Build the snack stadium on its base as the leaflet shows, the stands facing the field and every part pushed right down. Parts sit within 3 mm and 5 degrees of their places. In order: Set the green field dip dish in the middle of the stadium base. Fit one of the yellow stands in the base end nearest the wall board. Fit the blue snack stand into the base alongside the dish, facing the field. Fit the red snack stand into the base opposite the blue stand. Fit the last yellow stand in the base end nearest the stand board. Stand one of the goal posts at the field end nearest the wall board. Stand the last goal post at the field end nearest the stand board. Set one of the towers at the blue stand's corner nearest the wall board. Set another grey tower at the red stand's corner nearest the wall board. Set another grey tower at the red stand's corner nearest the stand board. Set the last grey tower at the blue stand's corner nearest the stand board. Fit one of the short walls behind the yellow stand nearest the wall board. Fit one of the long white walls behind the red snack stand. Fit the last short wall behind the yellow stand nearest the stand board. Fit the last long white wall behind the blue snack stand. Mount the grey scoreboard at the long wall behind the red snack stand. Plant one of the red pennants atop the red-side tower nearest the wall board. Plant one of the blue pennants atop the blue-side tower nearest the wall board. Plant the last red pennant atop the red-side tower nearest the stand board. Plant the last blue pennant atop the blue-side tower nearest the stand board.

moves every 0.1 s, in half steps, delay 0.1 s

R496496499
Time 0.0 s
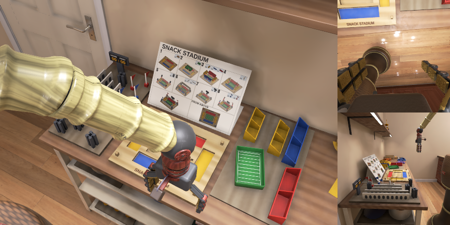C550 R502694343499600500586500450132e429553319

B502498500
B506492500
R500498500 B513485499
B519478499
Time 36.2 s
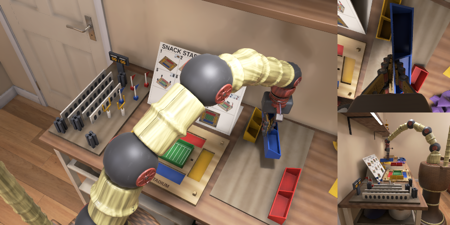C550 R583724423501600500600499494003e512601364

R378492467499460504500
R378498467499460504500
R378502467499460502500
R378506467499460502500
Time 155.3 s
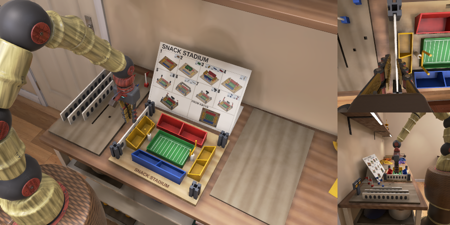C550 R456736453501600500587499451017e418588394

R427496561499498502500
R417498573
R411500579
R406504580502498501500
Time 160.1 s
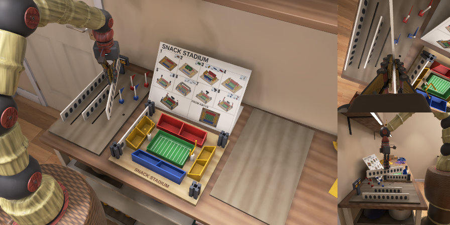C550 R443715485499600499600501505005e413587402

R607488458499458498500
R607494458499456498500
R607500458499456498500
R608506456499458498500
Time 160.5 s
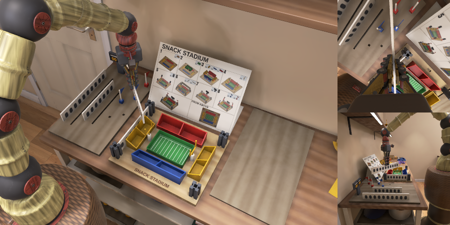C550 R466713475500600499593501537005e422588399

R608512456499458498500
R607516458499458498500
R607518458499456496500
R605520457499458496500
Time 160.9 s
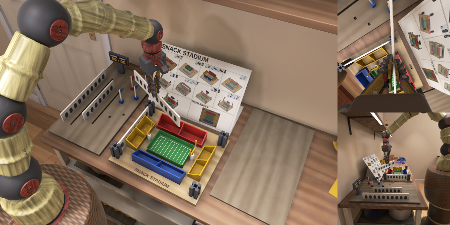C550 R486716467500600498579501561005e430590398

R596520458499462498500
R586520466499464498500
R567520472499472496500
R548516481499480496500
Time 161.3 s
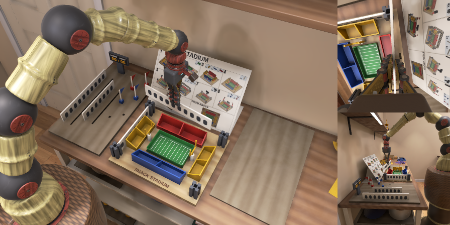C550 R507720459501600498558501581005e441595398

R526510489501488498500
R510508495
hold
hold
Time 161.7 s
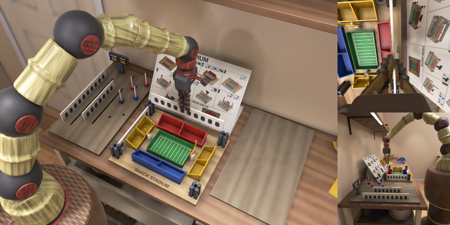C550 R514724456502600498550500587005e446598398

hold
hold
hold
R496496501
hold
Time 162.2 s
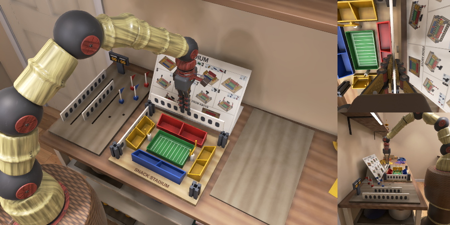C550 R514724456502600498550500587005e445598398

hold
hold
R496496499
R494498498499498498500
R494500498
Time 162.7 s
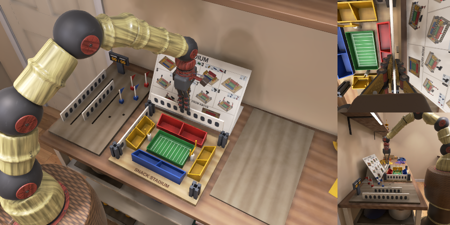C550 R514724456503600498550500587005e445598398

R496504499
R498506499
R498508499
R496506499
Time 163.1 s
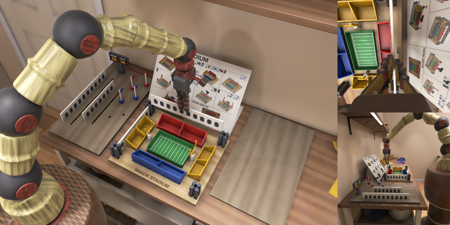C550 R513726456504600498549500587005e445598399

R494504500
R494502500502500501500
R496502499501500502500
R499504496501500502500
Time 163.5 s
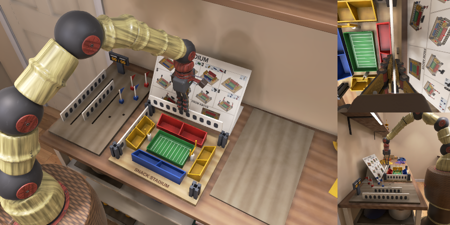C550 R513728456503600498549500587005e446599399

R501506496503500503500
R501506498503500503500
R501504498
hold
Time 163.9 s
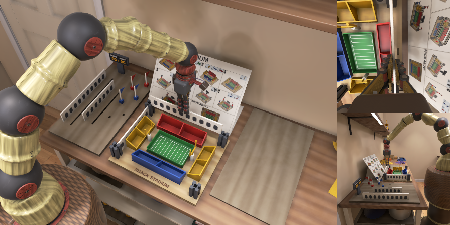C550 R513729456501600500549500587005e447600399

R498498499
hold
R496496499
hold
R498500499
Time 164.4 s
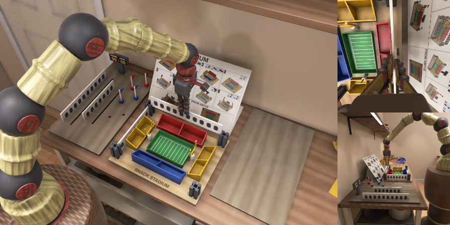C550 R513730456501600500549500587005e447600399

R498506499
R498518499
R498528499
R496536499
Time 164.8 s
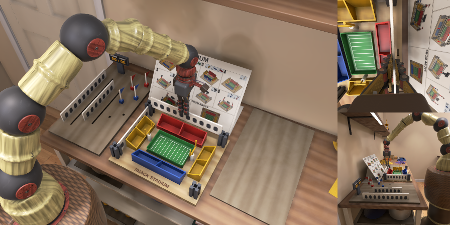C550 R514733456501600499549500587005e449602400

R498538499
R496536499
R496528499
R496520499
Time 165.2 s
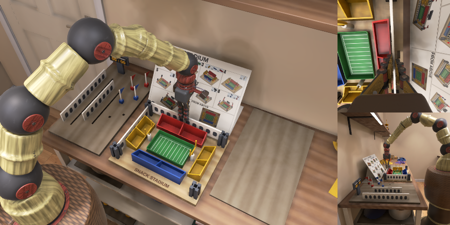C550 R514742456501600499549500587005e451606402

R496512499
R496506499
hold
R496500501
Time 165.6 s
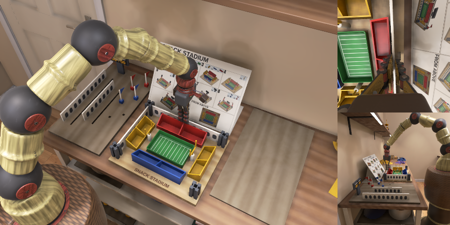C550 R514745456500600500549500587005e452607403

hold
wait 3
R496498499500500500510
R496498499500500500509
hold
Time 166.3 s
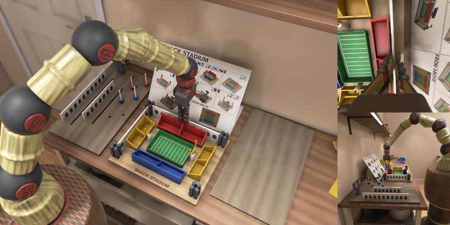C550 R514745456500600499549500587005e452607403

hold
hold
hold
R498492499
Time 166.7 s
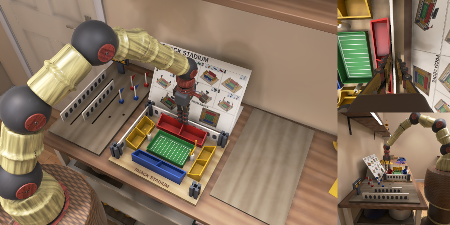C550 R513745456500600499549500587015e452607403

R498480499
R498468499
R494462500
R487464500500504500507
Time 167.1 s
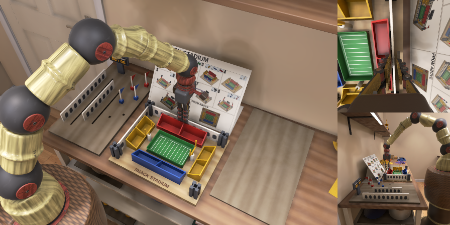C550 R513740456501600500549500587015e450605402

R475468507500510500500
R460474513500516500500
R437482520500526500500
R418484529500536500500
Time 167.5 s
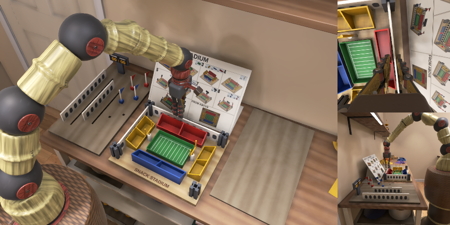C550 R505735459501600500560500580022e444600401

R402488535499542502500
R394490539499546502500
R390494537499548502500
R390498537499548502500
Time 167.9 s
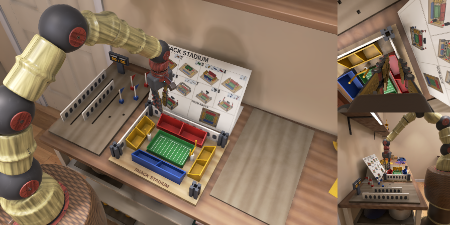C550 R483733468501600499583500556022e433596404

R392500538502548501500
R392504538502548501500
R392504538501548502500
R392506538501548502500
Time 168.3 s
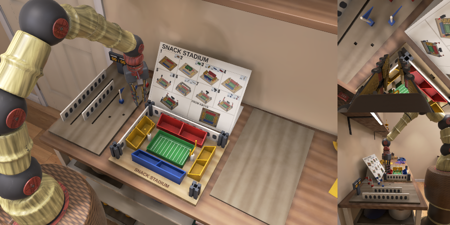C550 R463734476501600499596499527022e425595406

R392508538501548502500
R392510538501548502500
R393510536501548502500
R395510535501548502500
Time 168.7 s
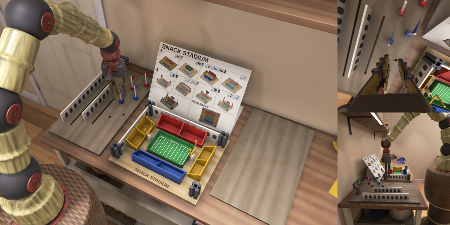C550 R440736485501600499600499491022e415595411

R402508533501544502500
R413508530501538502500
R434506524501530502500
R454504515501522502500
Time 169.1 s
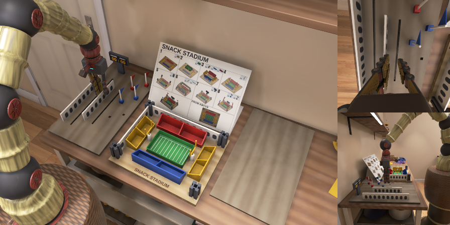C550 R419739493501600499592499461022e406597417

R474502509501512502500
R489500503501506502500
hold
R499496498502500501500
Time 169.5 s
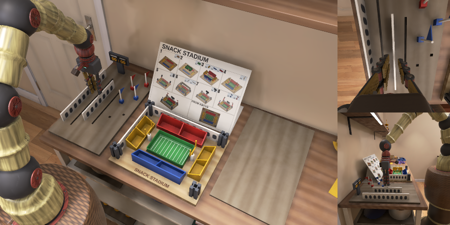C550 R414740495500600499588499453022e403599419

hold
hold
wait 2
R503498497
R506496495
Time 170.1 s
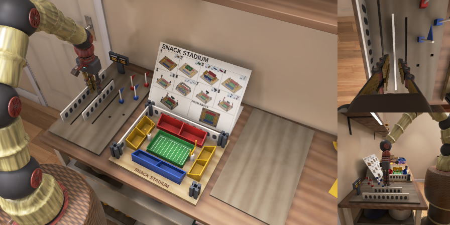C550 R414740495500600500589500454022e403599418

hold
hold
hold
R501504496
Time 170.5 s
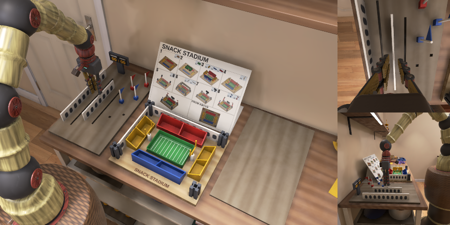C550 R415740495500600500589500454022e403598418

R501512496
R501526496
R501536498
R501532498
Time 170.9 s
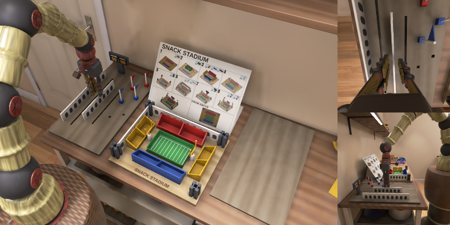C550 R415746495500600499589500454022e404601421

R501518498
hold
hold
hold
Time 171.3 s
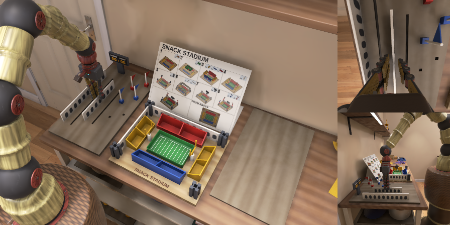C550 R415748495500600500589500454022e404603422

R501498496500502500478
R501498498
R501496498500500500500
hold
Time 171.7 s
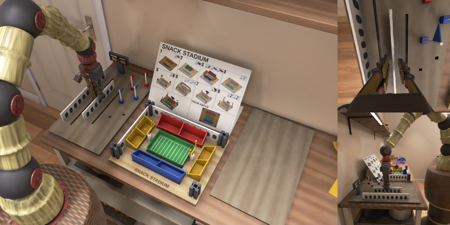C550 R415749495500600500588500453020e404603423

hold
hold
hold
hold
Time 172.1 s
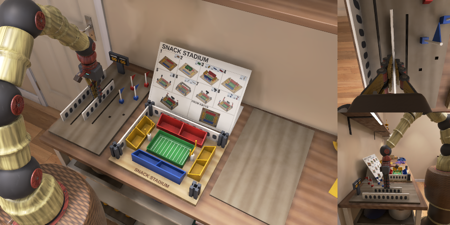C550 R415748495500600500588500453005e404603422

hold
hold
R501480496
R501460496
R504440495
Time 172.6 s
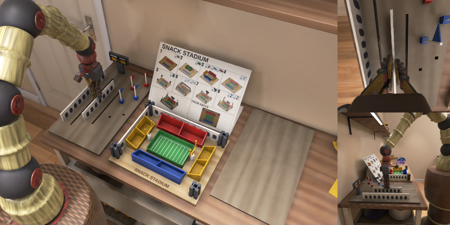C550 R415746495500600500588500453005e404601420

R509428492
R520420483
R535418473
R557416459
